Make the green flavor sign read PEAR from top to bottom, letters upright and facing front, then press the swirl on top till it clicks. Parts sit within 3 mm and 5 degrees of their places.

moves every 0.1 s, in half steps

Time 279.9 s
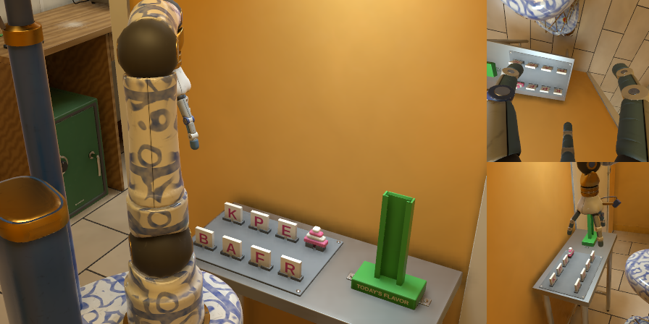C527 R463648572500600499435501576142t500418647i571541647m429541647e466576492

hold
R510506498500504500500t500506500i495497500m505497500
R524516494500512500500t500512500i490494500m510494500
R543530490500520500500t500511500i490494500m510494500
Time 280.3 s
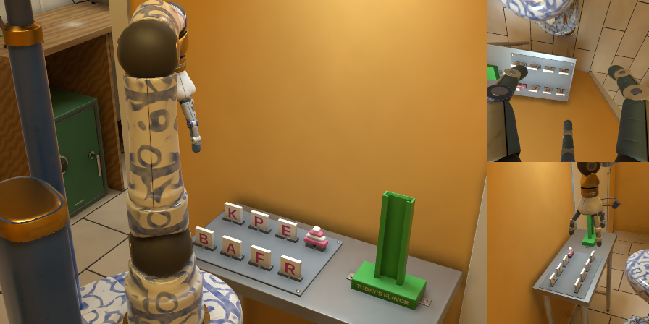C527 R466651571500600499439501580130t500427647i563536647m437536647e466576491

R561542487500528500500t500509499i491495499m509495499
R571548485500534500500t500506500i491495500m509495500
R575552483500536500500t500505500i490495500m510495500
R575552483501536498500t500506500i490494500m510494500
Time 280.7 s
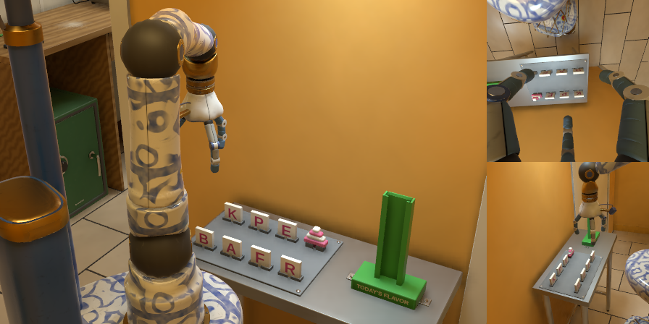C527 R481661568499600499461501592107t500435647i552530647m448530647e467576491

R575552483501536498500t500507500i490494500m510494500
R577552481500536500500t500508500i490494500m510494500
R575552483500536500500t500508500i490494500m510494500
R577552484500536497500t500508500i490494500m510494500
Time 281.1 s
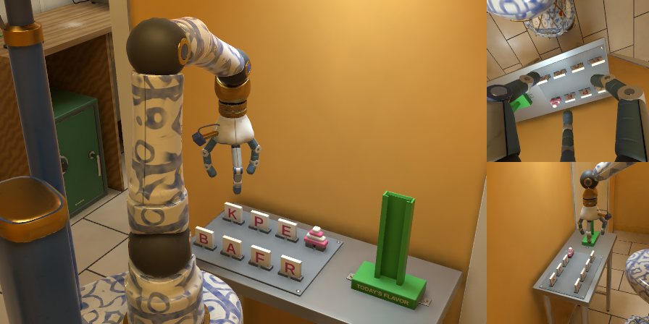C527 R497673564499600499487500599082t500445647i540523647m460523647e469576495

R575552483500534497500t500508500i490494500m510494500
R575552483501534498500t500508500i489494500m511494500
R575552483501536498500t500510500i489494500m511494500
R572554483500536500500t500512500i490494500m510494500
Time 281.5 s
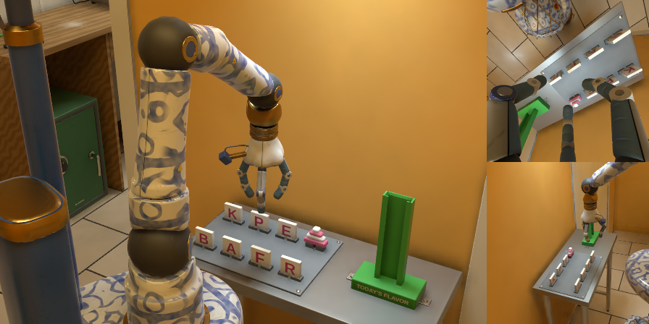C527 R514684560499600500514500599056t500456647i528516647m472516647e472578504

R572558483500536500500t500512500i495497500m505497500
R566564485500534497500t500512500i496498500m504498500
R556570487500534497500t500509500i499499500m501499500
R542572491501534498500t500513496i482489492m518489492e523530559
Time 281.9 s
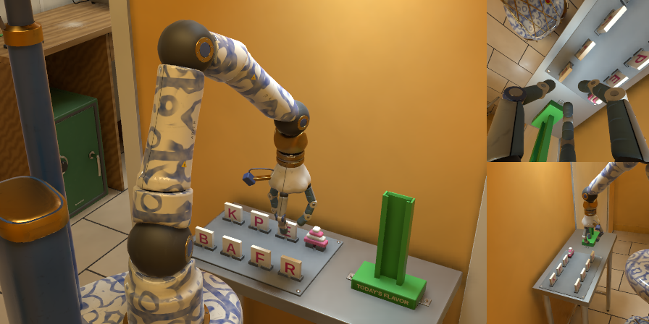C527 R527699557499600499539501592039t500470647i523513647m477513647e478583516

R526572494501530498500t500502500i499499500m501499500
R511558496501522498500t500506498i493496497m507496497
R503536500t500499502i508505503m492505503
R500520500
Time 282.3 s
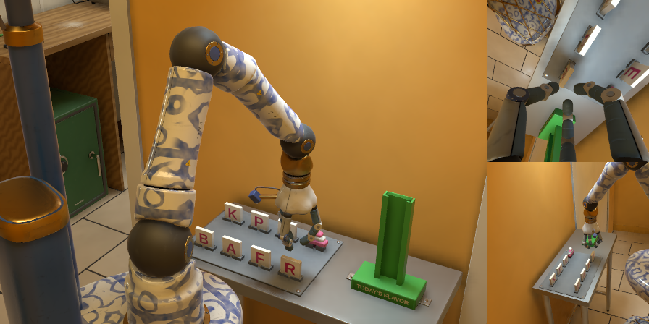C527 R529710557500600500551500586029t500475646i518510645m482510645e482588525

R500508500
hold
hold
hold
R499502502
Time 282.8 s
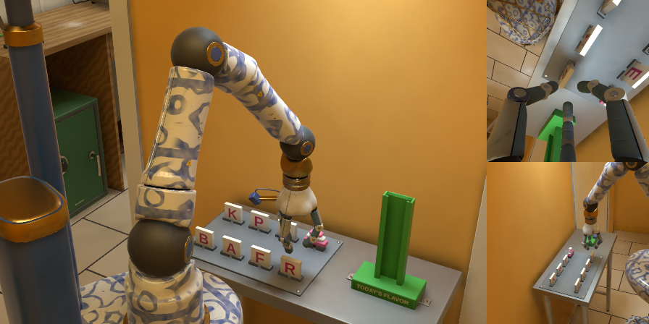C527 R529710557500600500551500586036t500474647i522513646m478513646e482589526

R496518502
R494534500500502500500
R494548500
R497552500t500503500i498499500m502499500
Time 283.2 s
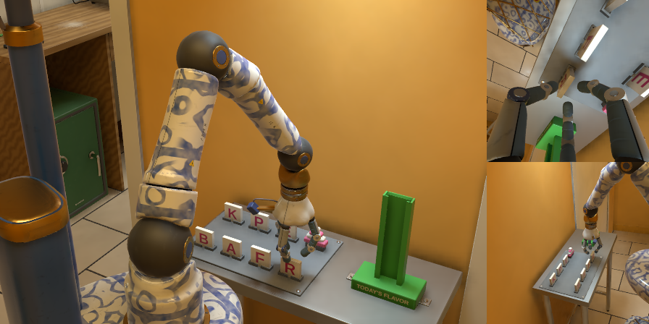C527 R528718557500600500552500586036t500474647i522513646m478513646e484592529

R497544500t500505498i494497498m506497498
R498530499t500520491i476486487m524486487
Rt500502500i498499500m502499500
R500502500t500512495i485491492m515491492
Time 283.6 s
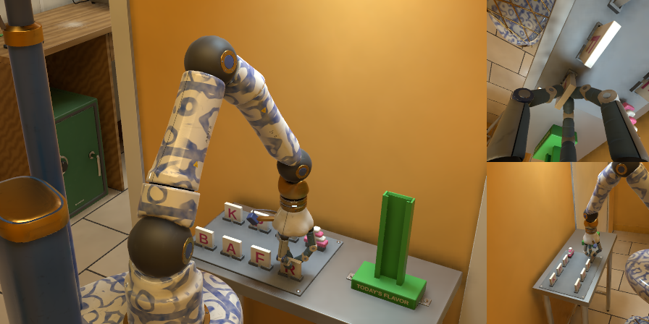C527 R528724557500600500552500586013t500483644i511507642m489507642e487595533

Rt500515493i488491492m512491492
Rt500518490i482488486m518488486
R500500500t500528481i475483476m525483476
Rt500532475i471480469m529480469
